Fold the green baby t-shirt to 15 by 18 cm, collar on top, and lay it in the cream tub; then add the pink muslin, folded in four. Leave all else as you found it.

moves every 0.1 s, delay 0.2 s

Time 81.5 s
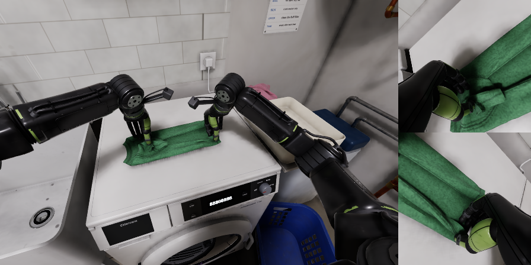C542 R516608368508597478467524591023t515528624i521566625m504566625r488566621l473568609e578584317 L457605358507597478531477408024t515473624i521434626m504433625r487434622l472431610e412547286 E482542

R496499508504500501500 L496500508504500501500
R495499510504500501500 L495500510504500501500m500499500l500498500
R495499510503500501500 L495499510503500501500
R495498510503500501500t500499500r500501500l500501500 L496499510503500501500t500501500m500499500r500499500
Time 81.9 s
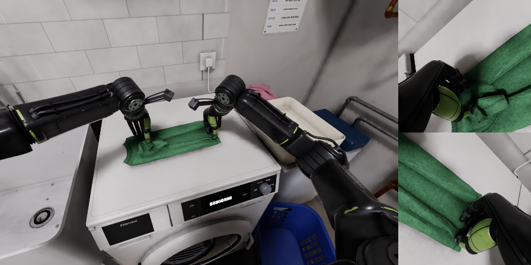C542 R515608371506599484467517593025t515527624i521567625m504567626r488567621l473569609e579585317 L456605361505599484532484407028t515475624i521431626m504432625r487431622l472430610e412546286 E482542

R496498508503500501500 L496499508503499501500
R497498506503500501500 L497498506503499501500
R498495503503500501500 L498494503503500501500
R499490501503500501500 L499489501503500501500
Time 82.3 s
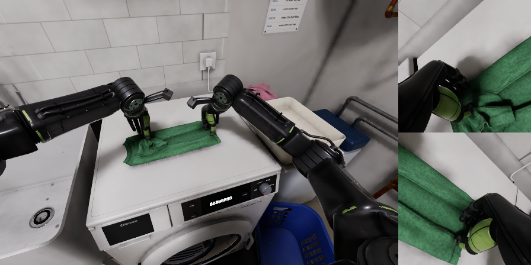C542 R513608376504599489466512593026t515526624i521567625m504567626r488568621l473570609e577585317 L454606366504599489532488406030t515476624i521431626m504431625r487430622l472428610e414547286 E482542

R499483501 L499483500
R499478501502500501500 L499478499502500500500
R499475500502500501500 L498476499502500500500
R499474499502500500500 L498475499502500501500
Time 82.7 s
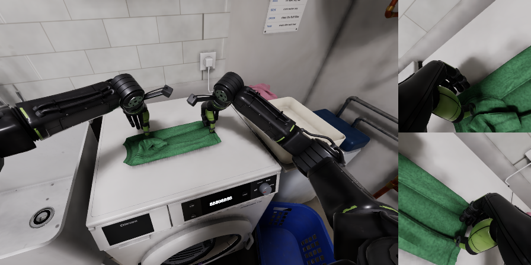C542 R512604378503600492466508594026t515526624i521567625m504567626r488568621l473570609e576584318 L454601368503600492533492406030t515476624i521431626m504431625r487430622l472428610e414545286 E482542

R499478499 L499479499e502488499
R499483499 L500483499
R499490499 L500490499
R499496499
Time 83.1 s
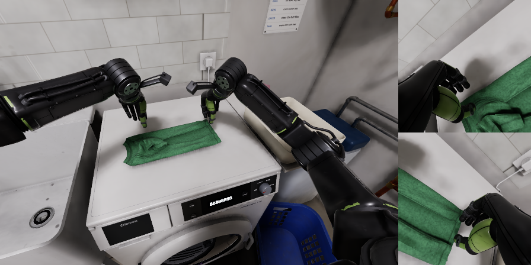C542 R512594378502600495466506594026t515526624i521567625m504567626r488568621l473570609e575580320 L453592368502600495533495406030t515476624i521431626m504431625r487430622l472428610e413540285 E482542

L499499499
hold
R500499499 Li500499500
Lt515495500i501487500m500495502r500499500
Lt540475492i502464496m500477504r499488502l499496500
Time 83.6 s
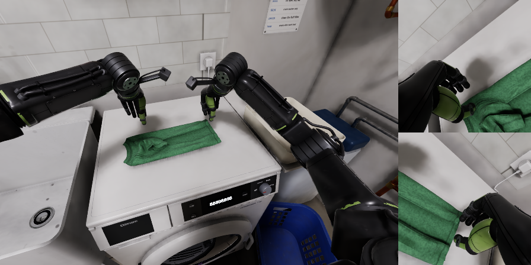C542 R512592378502600495466506594026t515526624i521567625m504567626r488568621l473570609e575579321 L453589368502600495533495406030t515476624i521431626m504431625r487430622l472428610e414539285 E482542

Lt550455477i504444485m500443496r498460499l495485498
Lt534442461i504444474m500430479r496443488l490463488
Lt500442456i503467480m501451479r497449479l490459480
Lt488464472i501487489r498471482l494470480
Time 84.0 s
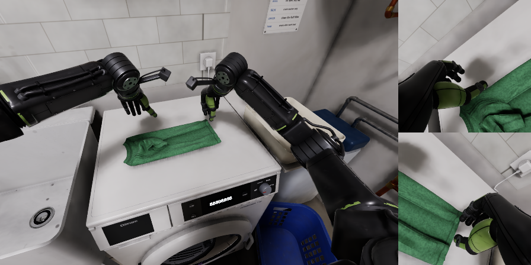C542 R512592378502600495466506594026t515526624i521567625m504567626r488568621l473570609e575579321 L453590368502600495533495406044t564444611i524383618m504388627r486401624l469417609e414539285 E482542

Lt489484487i501495494m500490491r499489491l498486488
Lt494495497i501496495m500493493r499493493l499494493
Rt500496500i500504500m500504500r500504500l500504500 L500499497501500500500t496498500r500494494
R498500498501500501500 L503499492502500500500i500498498
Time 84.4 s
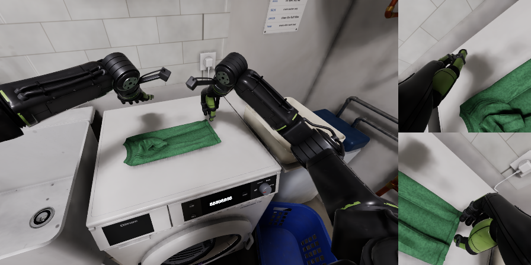C542 R512592378502600495466506594026t515526624i521567625m504567626r488568621l473570609e575579321 L453590368502600495533495406028t559398574i526359600m504350606r483361603l461379587e414539285 E482542

R496502497t500495500i500505500m500505500r500505500l500505500 L506500486503500501500m500499499r500497498
R495503496501500500500t500496500i500505500m500505500r500504500l500504500 L508501480504500502500
R495504496502500500500t500495500i500505500m500505500r500504500l500505500 L510501477505500502500
R494505496t500495500i500505500m500505500r500505500l500505500 L511502475505500501500
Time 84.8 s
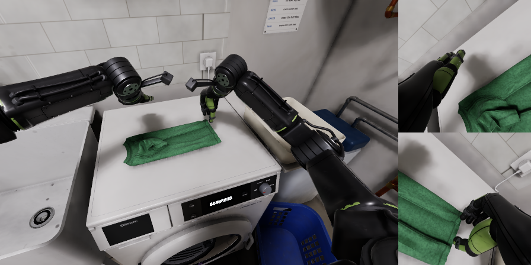C542 R511593378501600495466505594036t515521624i521572625m504572626r488573621l473575609e575579320 L456590364501600498533498406030t555396575i527356597m504347602r483354597l460377585e412538284 E482542

R494505496501500501500t500495500i500505500m500504500r500505500l500505500 L512503474505499501500e495496496
R494506496502500501500t500494500i500506500m500506500r500506500l500505500 L513504473505499502500e497495497
R495506496l500504500 L513504472504500502500e498497498
R495506496501500500500t500494500i500506500m500506500r500506500l501503500 L513505472504500502500
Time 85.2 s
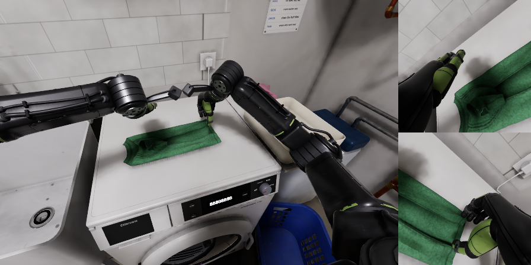C542 R509596377501600498466502594048t515515624i521579625m504578626r488579621l473581609e575581320 L461591354498600507534507406030t555396575i527356597m504346602r482355598l460377585e408537282 E482542

R494507496501500500500t500495500l500504500 L512506472504499502500
R494507496502500501500t500493500i500506500m500506500r500506500l500504500 L512506474504500501500
R495507497l500504500 L511506476503500501500
R496507497501500500500t500493500i500506500m500507500r500506500l500504499 L510506478
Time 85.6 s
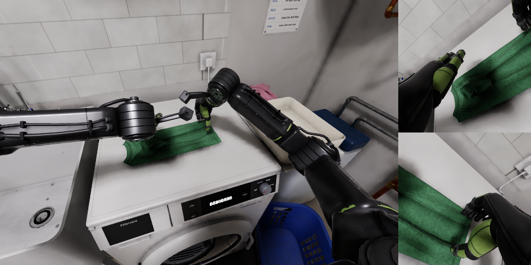C542 R506599376500600500466500594061t515509624i521585625m504585626r488586622l473587609e574584319 L466594343495599514534515407030t555396575i527356597m504346602r482355598l460377585e407536281 E482542

R497507497501500500500i500505500r500505500l500505498 L509507480501500500500e505500503
R497507498t500493500i500507500m500507500r500507500l500507497 L508509482
R498507498 L507510483
R499507498 L506513484
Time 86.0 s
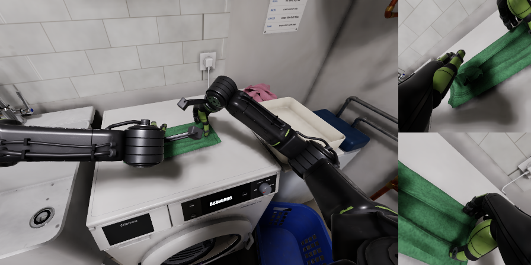C542 R505603375500600501466499594076t515501624i521592625m504592626r487593622l473592608e574586318 L471597334494598517534518408030t555396575i527356597m504346602r482355598l460377585e409537282 E482542

R500507499 L506515484
R500507499l499503499 L506517484
R500507499 L506517486
R499507499 L505517487
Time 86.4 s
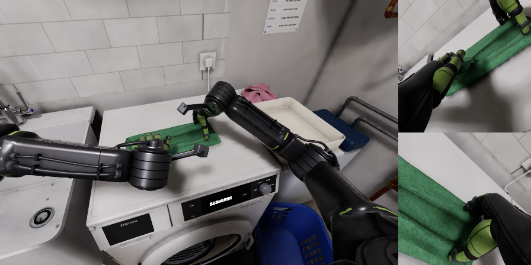C542 R505607375500600501466499594084t515497624i521596625m504596626r487597622l473595607e575588317 L474604327495598517534518407030t555396575i527356597m504346602r482355598l460377585e411540284 E482542

R499507499 L504515489e507507504
R500505499 L503512492
R500503499 L502508494
L501504496
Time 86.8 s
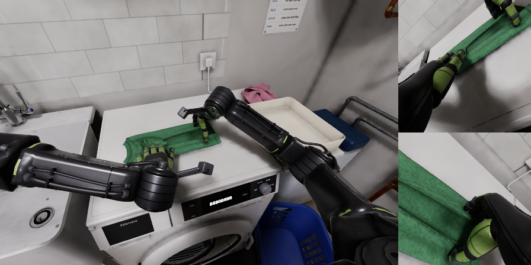C542 R504610375500600501466498594084t515497624i521596625m504596626r487597622l472597606e575589316 L476611322494598517534518407030t555396575i527356597m504346602r482355598l460377585e414545286 E482542

R500502499t500501500
hold
hold
Rm500500499
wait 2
R500503498
Rm501500501
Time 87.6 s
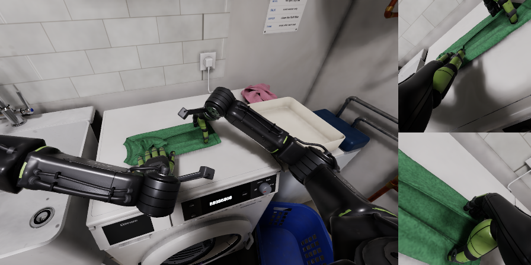C542 R505610375500600502466498594085t515497624i521596625m504596624r487597622l472597606e575589316 L477613321495598517534518407030t555396575i527356597m504346602r482355598l460377585e414546287 E482542

R500503499t501502500
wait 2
Rt500502501
Ri501499500m500501501 L500501499
Rt500503501 L499505500
L499509501
Rm499501500 L499512502
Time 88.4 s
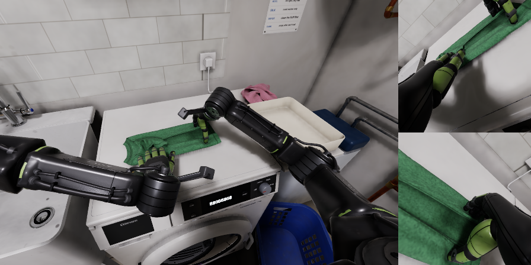C542 R505610376499600502466498594085t515497624i521596625m505596625r487597622l472597606e575590316 L477613321495598517534518407030t555396575i527356597m504346602r482355598l460377585e414546287 E482542

L499511502
Ri499500500 L498508503
Rt500503500 L498505504
L497502505
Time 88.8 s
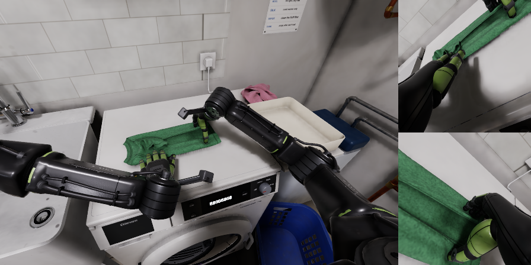C542 R505610376500600502466498594084t515497624i522596625m504596625r487597622l472597606e575590316 L476618322495598517533518407030t555396575i527356597m504346602r482355598l460377585e415550288 E482542

L496500506
L496499508
Rt500503501 L496498510e498495499
L495498510
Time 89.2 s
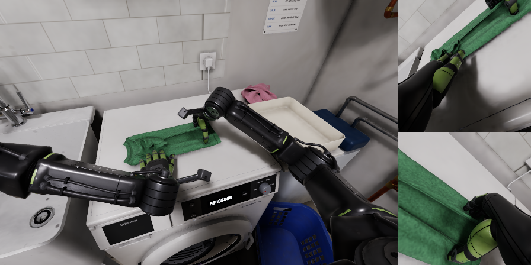C542 R504610376500600502466498594084t515497624i521596625m504596625r487597622l472597606e575590316 L475619325494598517533518407030t555396575i527356597m504346602r482355598l460377585e414551287 E482542

Rt501504501 L495498510
L495498510
L495496510
Rm501501500 L495496510
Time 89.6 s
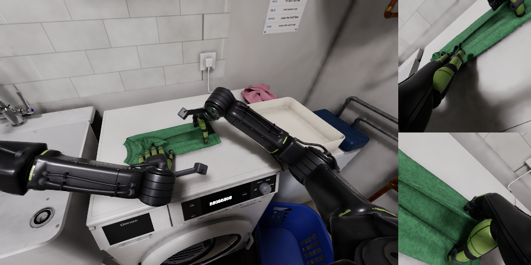C542 R504610375500600502466498594084t515497625i521596625m504596625r487597622l472597606e575590316 L473619329495598517533518407030t555396575i527356597m504346602r482355598l460377585e413549287 E482542

L495496510
Ri501500500 L495496510
L495497510
L495498511
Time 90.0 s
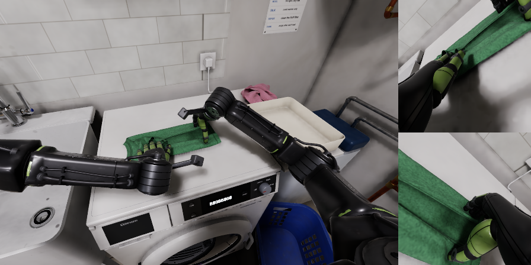C542 R505610375500600502466498594084t515497625i521596625m504596625r487597622l472597606e575590316 L471618334494598517533518407030t555396575i527356597m504346602r482355598l460377585e411549286 E482542

L494499512e501497500
Rt500504500 L494500512
Rm499500500 L494499513
Ri499500500 L494499513
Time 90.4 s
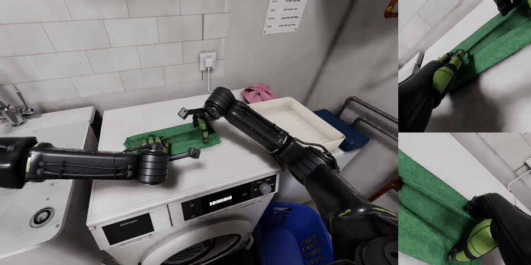C542 R505610376500600502466498594084t515497625i522596625m504597625r487597622l472597606e575590316 L469617339495598517534517407030t555396575i527356597m504346602r482355598l460377585e411548286 E482542

L494500513
L494500512
L494499511
Rt501503501 L495499510
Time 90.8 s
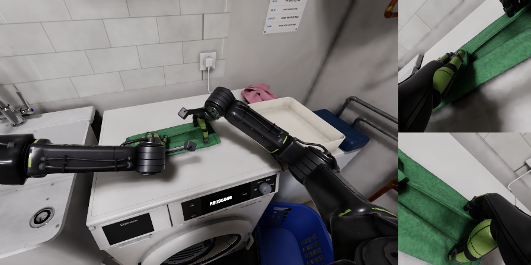C542 R505610375500600502466498594083t515498624i521596625m504596625r487597622l472597606e575589316 L466618345494598517534517407030t555396575i527356597m504346602r482355598l460377585e411548285 E482542

Rm500500501 L496500509
L497500506
L497499504
Rt501502500 Le502498501
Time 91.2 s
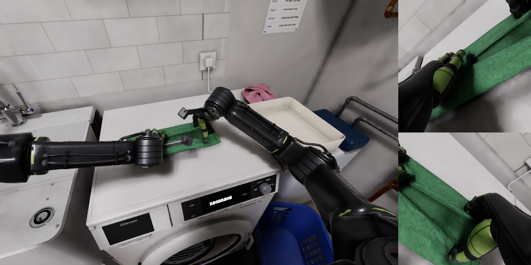C542 R504610375500600502466498594083t515498624i521596625m504596625r487597622l472597606e575589316 L464618350495598517533517407030t555396575i527356597m504347602r482355598l460377585e410549285 E482542

Ri501500500
hold
hold
Rm501500500 L500501499
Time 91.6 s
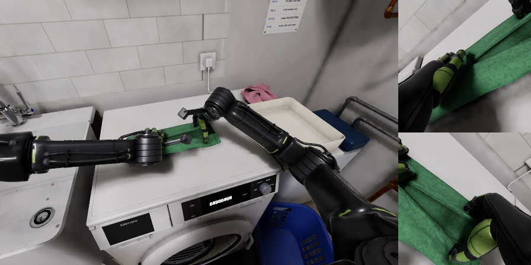C542 R504610375500600502466498594083t515498624i521596625m504596626r487597622l472597606e575590316 L464618352494598517533518407030t555396575i527356597m504347602r482355598l460377585e411549285 E482542

L500502498
L500502498
Rm500501500 L500501498
Rt500502501 L501501497
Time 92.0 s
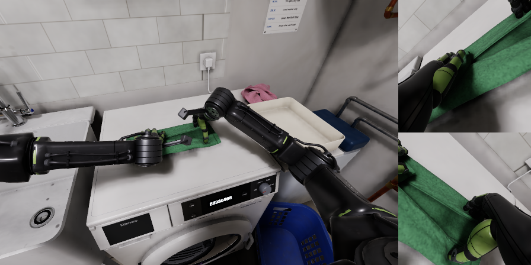C542 R505610375500600502466498594083t515498624i521596625m504596625r487597622l472597606e575590316 L464619351495598517533518407030t555396575i527356597m504347602r482355598l460377585e411549285 E482542

Ri499500501 L502500495
L502499494
L501499494
Rt500501500i500501500r500497500l500497501 L501499494
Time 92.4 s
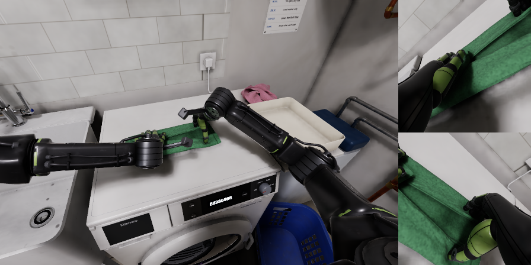C542 R505610375500600502466498594084t515498625i521597626m504596625r487597622l472597606e575590316 L465619350494598517533518407030t555396575i527356597m504347602r482355598l460377585e411550285 E482542

Rt500506501i500498500m500498500r500495500l500496502 L502499494
Rt500513501i500495500m500496500r500496500 L502499494
Rt501517501i500493501m500495500 L502499495
Rt501514500r500499500 L501499495
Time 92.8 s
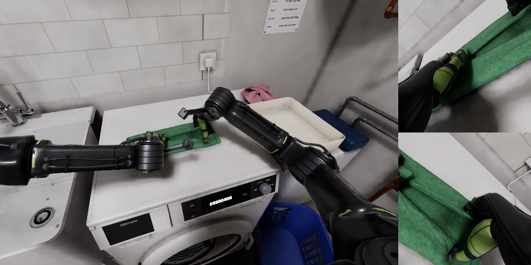C542 R505610375500600502466498594082t515499625i521596626m504596625r487593622l472594607e575590316 L465619348494598517533518407030t555396575i527356597m504346602r482355598l460377585e410550285 E482542

Rt501507500i500497500m500497500r500497500l500498501 L501499494
Rt500502499r500496500l500497501 L501500494
Rt500500499i500499499m500498500r500496500l500496501 L502500495
Rm500498500r500496500l500496501
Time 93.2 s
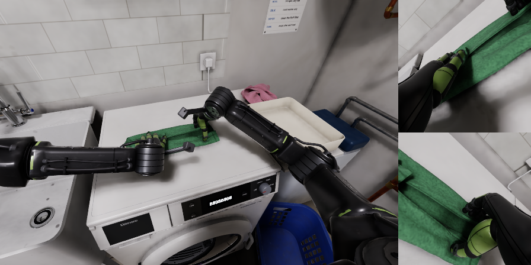C542 R505610376500600501466499594067t515509625i521590627m504591625r488590622l472592608e575589316 L466619345495598517534518407030t555396575i527356597m504346602r482355598l460377585e410550285 E482542

R500504498i500498499m500497500r500496500l500496500
Rt500501500m500497500r500496500
Ri500498500m500497500r500496500l500498500
Ri500498500m500497500r500497500l500498500
